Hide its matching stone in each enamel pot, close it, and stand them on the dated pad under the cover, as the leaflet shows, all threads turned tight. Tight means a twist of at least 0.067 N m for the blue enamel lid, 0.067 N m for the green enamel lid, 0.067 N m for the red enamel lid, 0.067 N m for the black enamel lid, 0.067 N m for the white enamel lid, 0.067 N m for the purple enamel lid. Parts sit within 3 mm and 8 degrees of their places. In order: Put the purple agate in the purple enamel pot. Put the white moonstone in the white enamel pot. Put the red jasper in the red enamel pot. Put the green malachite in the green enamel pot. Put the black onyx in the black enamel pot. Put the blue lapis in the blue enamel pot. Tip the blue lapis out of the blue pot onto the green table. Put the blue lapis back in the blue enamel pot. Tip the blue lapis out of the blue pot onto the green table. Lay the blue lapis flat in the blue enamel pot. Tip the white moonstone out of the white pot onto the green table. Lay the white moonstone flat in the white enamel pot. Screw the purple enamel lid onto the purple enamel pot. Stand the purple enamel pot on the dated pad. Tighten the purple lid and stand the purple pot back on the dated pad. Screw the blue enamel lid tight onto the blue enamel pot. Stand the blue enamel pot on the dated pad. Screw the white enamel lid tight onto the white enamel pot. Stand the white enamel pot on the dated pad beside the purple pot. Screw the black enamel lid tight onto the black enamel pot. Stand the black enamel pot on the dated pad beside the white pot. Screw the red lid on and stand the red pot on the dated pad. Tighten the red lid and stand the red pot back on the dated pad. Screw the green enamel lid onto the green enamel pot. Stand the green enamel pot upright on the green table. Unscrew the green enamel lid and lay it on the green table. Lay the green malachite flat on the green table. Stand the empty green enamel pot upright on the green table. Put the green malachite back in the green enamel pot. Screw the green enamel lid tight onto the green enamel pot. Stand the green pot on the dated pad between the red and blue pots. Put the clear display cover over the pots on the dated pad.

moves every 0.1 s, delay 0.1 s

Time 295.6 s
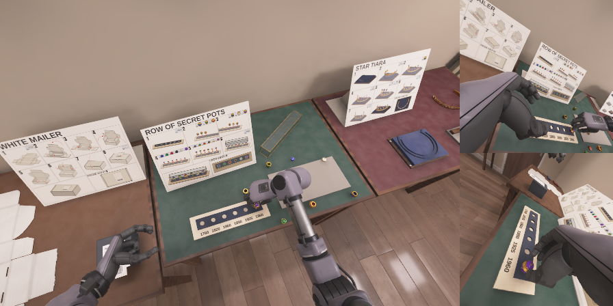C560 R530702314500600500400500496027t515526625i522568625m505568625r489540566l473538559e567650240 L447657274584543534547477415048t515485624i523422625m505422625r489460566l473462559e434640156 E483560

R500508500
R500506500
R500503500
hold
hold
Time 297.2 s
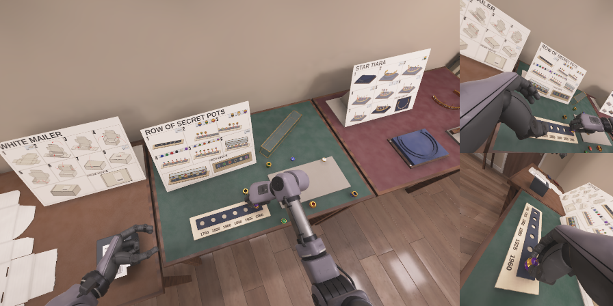C560 R530706314500600500400500496012t515535623i522562625m505561625r489541563l473538556e567651240 L447657274584543534547477415048t515485624i523422625m505422625r489460566l473462559e434640155 E483560

Rr500500497l500500498
Rm500491496l500501498
Rt502517494i499490497r500501497l500501498
R500496500
R500491500t502516494r500501498l500501498
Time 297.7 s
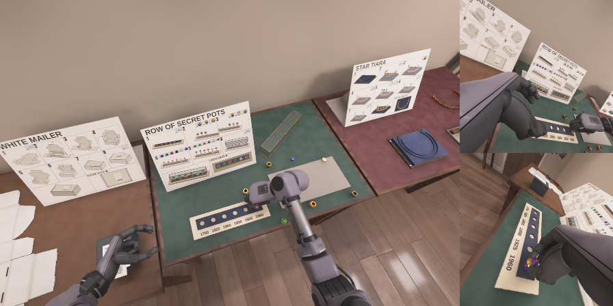C560 R530705314500600500400500496011t515535623i522562625m505561625r488541558l473538553e567650240 L447657274584543534547477415048t515485624i523422625m505422625r489460566l473462559e434640155 E483560

R501488500
R501488500t502515495m500492497r500501499l500501499
R502488501500502500500l500501499
R503488502500504500500
R505489503500505500500t502514496i499491497m500493497
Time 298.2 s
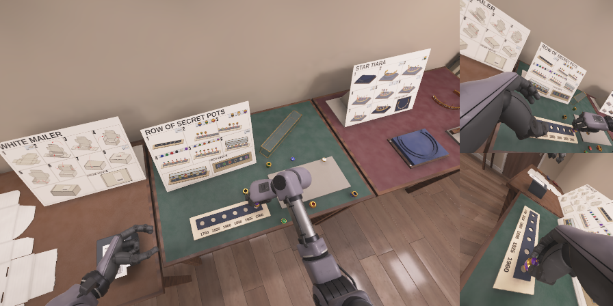C560 R530699314500600500400500498011t515534623i522562625m505560625r488543556l472540551e568651239 L447657274584543534547477415048t515485624i523422625m505422625r489460566l473462559e434640156 E483560

R506491504500505500500
R507492504500506500500
R508492504500507500500t502513495i499492497m500494497
R509493505500508500500t502513496
R509494505500508500500t502512496
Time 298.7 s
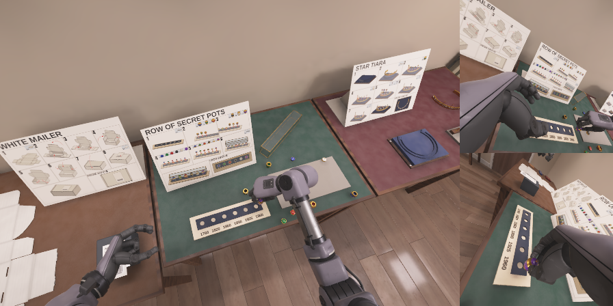C560 R534695316500600500400500507011t515534624i522561625m505560625r488543556l472540551e572650239 L447657274584543534547477415048t515485624i523422625m505422625r489460566l473462559e434640155 E483560

R509494505500508500500
R509494505500508500500t501514495
R509495506500508500500
R510495506500508500500i499491497m500494497
R510495505500509500500t502514495m500493497
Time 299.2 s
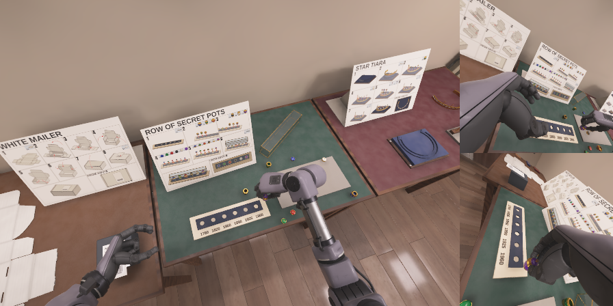C560 R538692319500600500402500521011t515534624i522562625m505560625r488543556l472540551e578650238 L447657274584543534547477415048t515485624i523422625m505422625r489460566l473462559e434640156 E483560

R510495505500509500500
R510496505500509500500
R510496506500509500500t502515495
R510496506501509500500
R510496505501509500500
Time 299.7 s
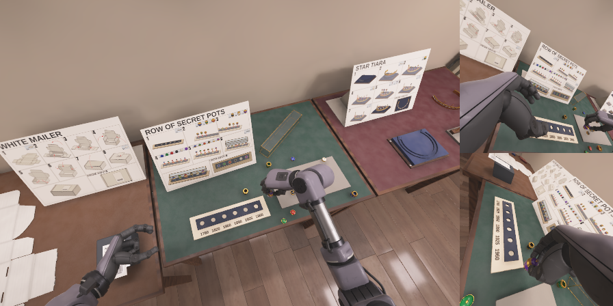C560 R543690322500600500407500537011t515534624i522562625m505560625r488543556l472540551e583649237 L447657274584543534547477415048t515485624i523422625m505422625r489460566l473462559e434640155 E483560

R510496505500509500500
R510496505500509500500
R510496506500508500500
R510496505500508500500
R510496506500508500500
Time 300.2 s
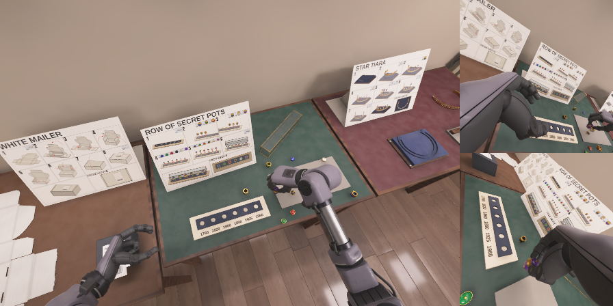C560 R548688324500600500414500551011t515534624i522562625m505560625r488543556l472540551e588648236 L447657274584543534547477415048t515485624i523422625m505422625r489460566l473462559e434640155 E483560

R510496506500508500500
R510496506500507500500
R510497505500507500500
R510497505500507500500
R510497505500507500500
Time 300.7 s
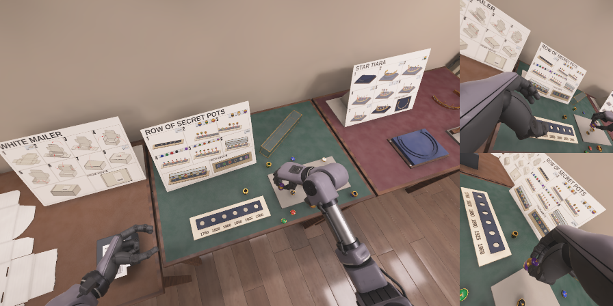C560 R554686327500600500421500562011t515534624i522562625m505560625r488543556l472540551e592647236 L447657274584543534547477415048t515485624i523422625m505422625r489460566l473462559e434640156 E483560

R510498506500506500500
R510499506500505499500
R506499504
R502499501501501500500
hold
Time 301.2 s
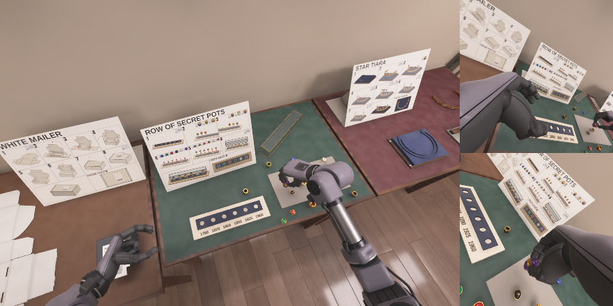C560 R558685330501600500428501569011t515534624i522562625m505560625r488543556l472540551e596645237 L447657274584543534547477415048t515485624i523422625m505422625r489460566l473462559e434640155 E483560

hold
hold
hold
R489502508498496504500 L494508511497497496500t500499500i500501500m500501500
R477504515496493509500 L487516522494495492500
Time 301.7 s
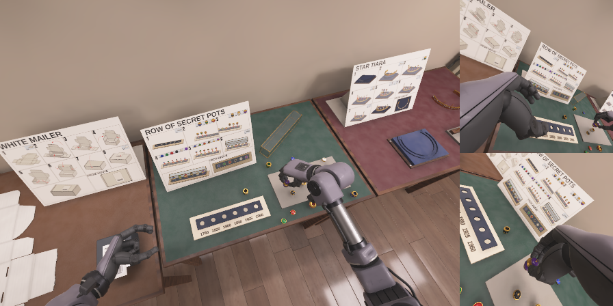C560 R558685330500600500427500569011t515534624i522562625m505560625r488543556l472540551e596645237 L447657274584543534547476415048t515485624i523422625m505422625r489460566l473462559e434640155 E483560

R468501522496491513500t501516494i499490496m500492496 L483519533492494489500
R464498522496491514500t501519493i499488496m500491495 L482520537490494487500
R462494520497490515500t502521492i499487496m500490495 L483519541488494484500
R459489521498489516500t503524490i499486495m500489494 L483517546488493482500
R456483522500489518500 L484514552487494480500
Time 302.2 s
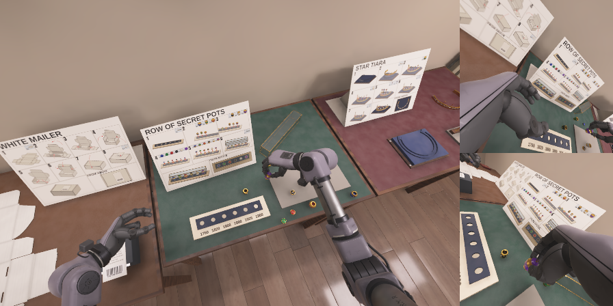C560 R537684341475596491418484555011t515535623i522561625m505560624r488543556l472540551e584644255 L437667295589525538546448428046t515484624i523423625m505422625r489460566l473462559e434647180 E483560

R455478522500489518500t503523491m500489495 L488510555486495478500
R456474520501489518500t503522492i499487495 L493502558485497476500
R456470519502490519500 L498496559484498476500
R457466517503490519500t503520492i499488495m500490495 L505487559484501476500
R460463516503491519500t503519493i499489496m500491496 L512480555485503477500
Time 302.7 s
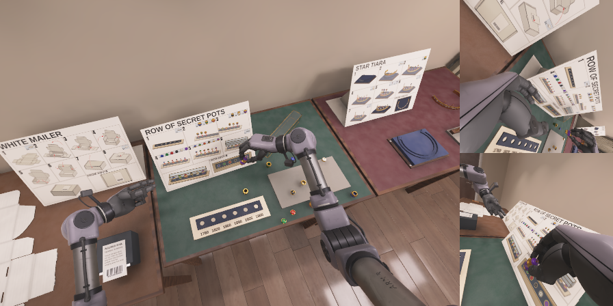C560 R514670351448584485419456538011t515534624i522561625m505560624r488543556l472540551e572638272 L435666324592496538518417447046t515484624i523423625m505422625r489460566l473462559e432644217 E483560

R462461515504491519500t503518493 L518473550486504478500
R464460514504492518500 L522469544486505481500
R466458511504493517500 L527466537487507484500
R468457510504493517500t502515495i499491497m500493497 L530463533489508486500
R471457509505494517500t502512496i499492497m500495497 L532462528490508488500
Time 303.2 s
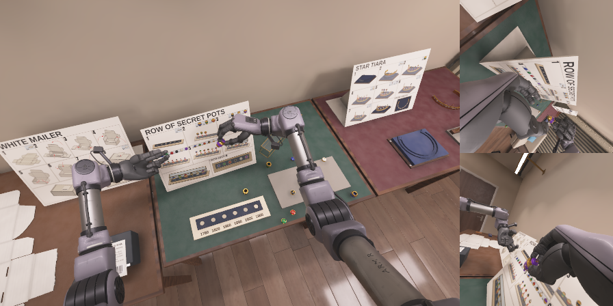C560 R496650357428567482431432524011t515534624i522561625m505559624r488543556l472540551e564630282 L445651345591474533486407466046t515484624i523423625m505422625r489460566l473462559e433631242 E483560

R474458508505495516500 L532464523491507490500
R478460506504496514500t502514495i499491497m500494497 L531466518492507492500
R479461505504496514500t502515495 L530468515492507492500
R483465504503496513500t502517494i499490497m500493497 L527470513493506494500
R486470503503497511500t502518494i499489496m500492497 L523474510494505495500
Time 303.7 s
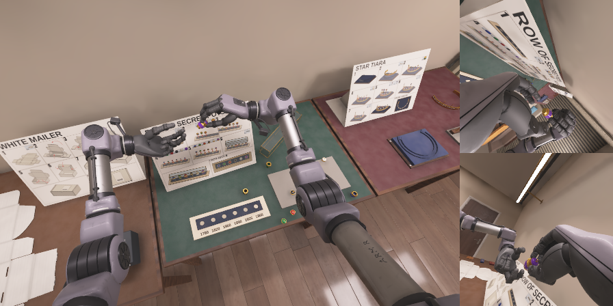C560 R483629360414548480450415513011t515534624i522561625m505560624r488543556l472540551e557620292 L461633355589463527467407483046t515484624i523423625m505422625r489460566l473462559e437617258 E483560

R491482502 L515484505
Rt502517494 L505495502499501499500
R500500499
hold
R501500500500500501500t502516495i499490497m500493497
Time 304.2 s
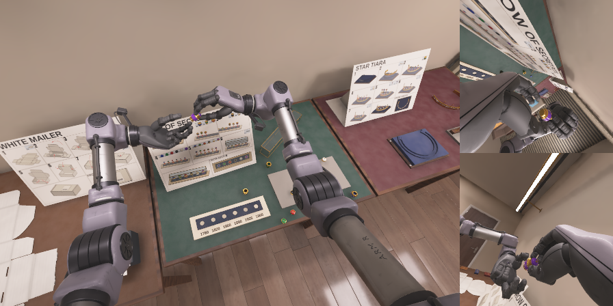C560 R480622360412542479456411510011t515534624i522561625m505559624r488543556l472540551e554616294 L466627357589461525463408488046t515484624i523423625m505422625r489460566l473462559e440612262 E483560

hold
hold
hold
R499500500492507499500t501514495i499491497m500494497 L505498501507497502500t500497500i500503500m500504500
R498500499485514498500 L510496502513494503500t500493500i499506500m500507500
